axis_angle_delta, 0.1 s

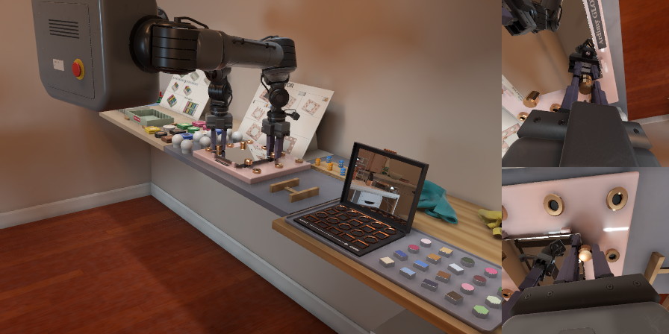R 601 -122 58, 0 0 -100, -8 -100 0, 27. L 515 74 58, 0 0 -100, -77 64 0, 27. Base. Camera -633 -1028 543, 73 60 -33, 65 -76 5

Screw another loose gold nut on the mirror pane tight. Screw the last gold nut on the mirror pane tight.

right position: 0.1 0.0 0.0; rotation: -0.01 -0.02 -1.00 25.5; gripper: 2.0
left position: 0.2 0.0 0.0; rotation: 0.00 0.00 -1.00 26.5; gripper: 2.1
base: 0.0 0.0 0.0
